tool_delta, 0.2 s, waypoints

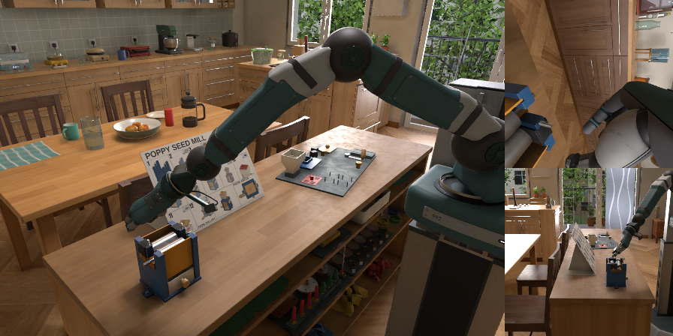R -264 475 716, -42 74 53, -73 7 -68, 19, tips 15 23 125, 15 70 126, 6 43 74. Base. Camera 1474, 0 42 91, 100 -1 0

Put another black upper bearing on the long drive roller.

R499500499500500500501t500500500i500500500m500500499 B500500500
